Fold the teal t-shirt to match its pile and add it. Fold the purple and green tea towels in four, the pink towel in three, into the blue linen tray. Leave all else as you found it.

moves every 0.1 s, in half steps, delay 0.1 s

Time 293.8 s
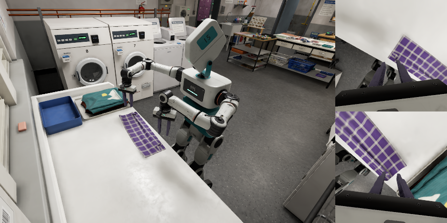C534 R434694542500600499405500532041e464633611 L505687456499600500403499525040e568635417

L501498494500508500500
L500500498
hold
hold
R500500500500494500497 L495502503
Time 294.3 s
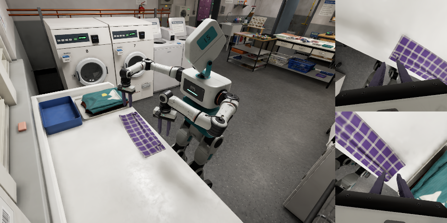C534 R432694541500600499408500539041e463633610 L505686455500600500405500532040e568635417

R500500500500484500494 L491504507500500500495
R500502498500474500500 L486506510
R500504498502466500491 L484510512500500500492
R502508498502464500500 L482514512
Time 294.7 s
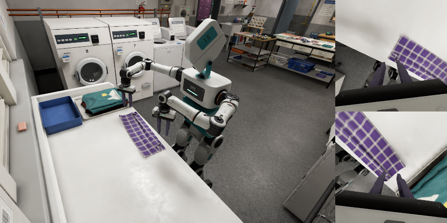C534 R432694541500600499405500532041e463633609 L504687456500600500405500531040e567635418

R502510498500464500496 L482516512
R500512498500464500500 L484520512500498500496
R500514500500464500497 L484522510500498500493
R500516500500464500500 L484526510
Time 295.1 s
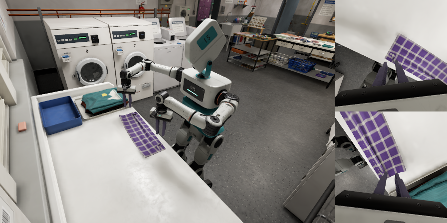C534 R433696540500600500400500501028e463634609 L500690459500600500405500531028e563636420

R500516500500464500496 L484528510500500502496
R500518498500464500500 L484528510
R502520498500464500497 L485530508500500500497
R500522500500462500500 L487534508
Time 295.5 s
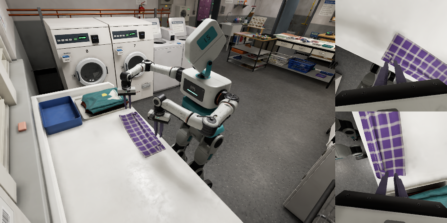C534 R433700540500600500403500474021e463636609 L497696461500600500405500531021e560639422

R500524500500464500496 L487534508500498500496
R500524500500464500500e500502500 L487534508
R500526500500464500500 L487536506
R500528500500468500500 L487538504
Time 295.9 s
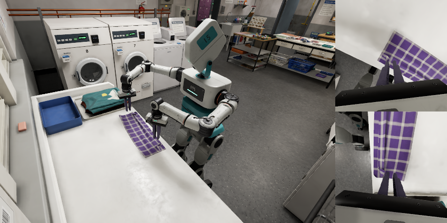C534 R433704540500600500413500451014e463637609 L494703463501600500405501530014e558643424

R500532500500472500500 L487540506
R500542500500476500500 L489544507
R500550500500480500500 L489548505
R500544500500486500500 L492544503
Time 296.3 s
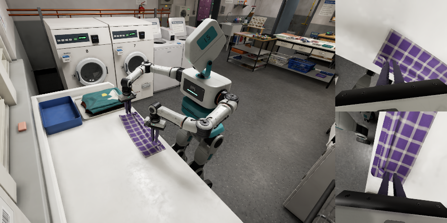C534 R433711540500600500427500432014e462639609 L491711464501600500405501530014e556647426

R500532500500492500500 L494532501
R500518500500496502500 L498516502
L500506500
R500500500500500500500
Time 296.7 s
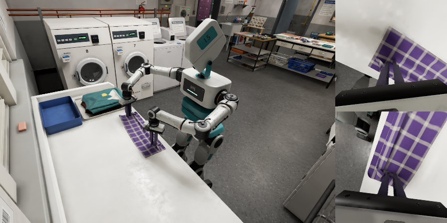C534 R433720540499600500434500425014e462642608 L490720464500600500405500530014e555650427

hold
hold
hold
R502502500 L500500500
R500504500 L500502500
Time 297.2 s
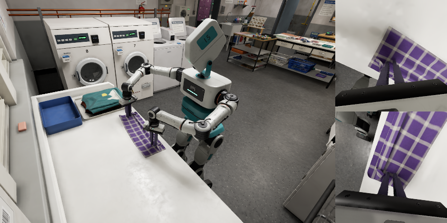C534 R433720540499600500434500425014e462642608 L490720464500600500405500530014e555651427

R500506500
R500506500500500500506 L500502500500500500506
R504504503 L504500499
R505504507500500500514 L508500499500500500514
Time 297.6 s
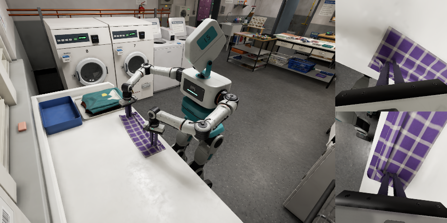C534 R433721540499600501434500425014e462642608 L490720464500600500405500530014e555651427

R505506507 L508500497
R505506507500500500508 L508502497500500500522
R507506509 L508502497
R507506511500500500508 L508502497500500500530
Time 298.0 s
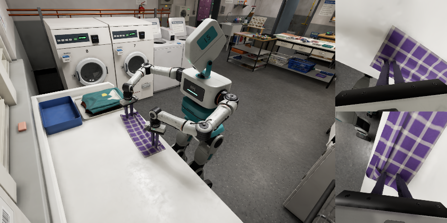C534 R434721541499600500434499425035e463642609 L492721464500600500405500530014e556651426

R507504511 L508502497
R507504511500500498509 L508504497500500500508
R507504509 L508504497
R507506509500500500508 L508504497500500500508
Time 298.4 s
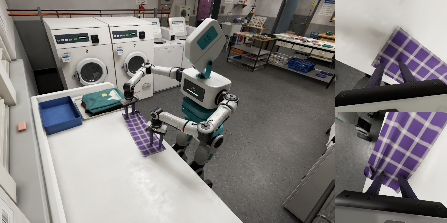C534 R435721543500600500434500425051e464642611 L494721463500600500405500530051e558651425

R507504509 L508504497
R505504511502500500508 L511504495500500498509
R505506511 L511504495
R505504509500500500508 L508504497500500500508
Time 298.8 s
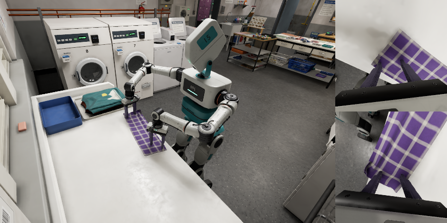C534 R437721544499600500434500425066e464642613 L495721463500600500405500530068e559651424

R507504511 L508504497
R507504509500500500509 L510504497500500500508
R505504509 L511504495
R505504511502500500508 L511504495500500500509
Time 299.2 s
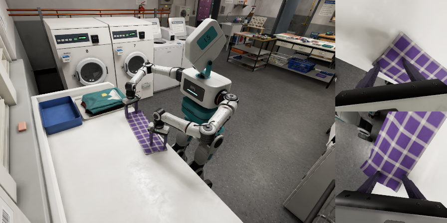C534 R438721545499600500434499425082e465642615 L497721462500600500405500530083e561651423

R505504511 L511504495
R505504511500500500500 L511504495
hold
hold
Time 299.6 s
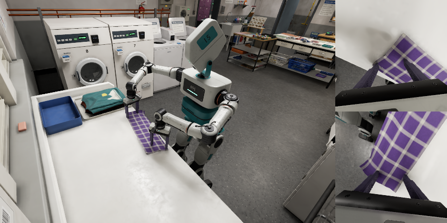C534 R439721547500600500433500425090e466642616 L499721462499600500405499530092e563651421

hold
hold
hold
hold
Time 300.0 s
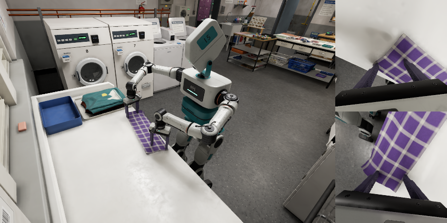C534 R439721547500600500433500425090e466642616 L499721462500600500404500530092e563651421

R497506504 L502504498
R498506502 L504504499
R496506499502496500500 L508504499500498500500
R494506497500494500500 L510504501500496500500
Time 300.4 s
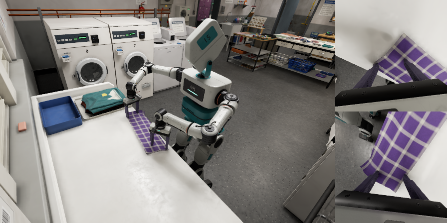C534 R439721547500600500434500425090e466642616 L500721462500600500404500529092e563651421

R493504493500494502500 L512502502500494500500
R491504491500492502500 L516502502500492500500
R489504488500490500500 L518502504500492500500
R490504486500490500500 L520502505500492500500
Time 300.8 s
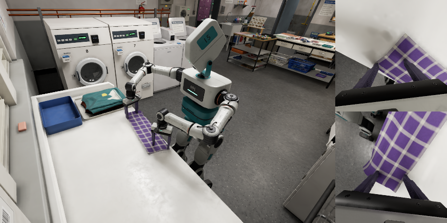C534 R439721545500600500437500422090e465642615 L502721462499600500403499525092e565652420

R492504487500490502500 L520502505500492498500
R492504487500490502500 L517504506500490498500
R492504485500492500500 L517502508500492500500
R492504487500492500500 L517502506500492500500
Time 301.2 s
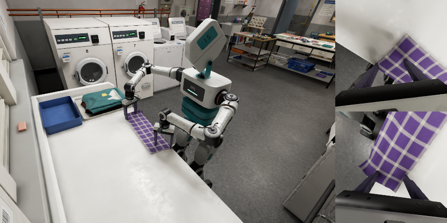C534 R437721542500600500443500418090e464642612 L506721464500600500402500518092e566652419

R493504489500492502500 L514504504500492500500
R495504489500492502500 L512502504500494500500
R495504491 L509502505
R497504495500498500500 L506504503500498500500
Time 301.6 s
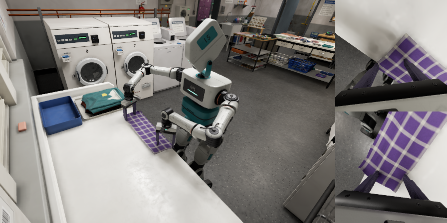C534 R436721540499600501447500415090e463643609 L509721465500600500401500513092e568652418

hold
hold
R498494500500502500497
R500482502500508500490
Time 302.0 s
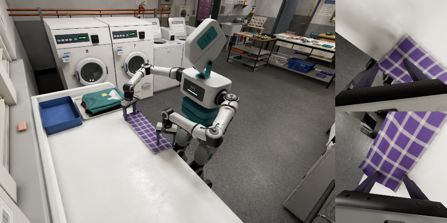C534 R436721539500600501447500415090e462643608 L510721465500600500401500512092e568652418

R499468506498514500500
R501464506498518500487
R501476506500526500500
R501488506500532500496
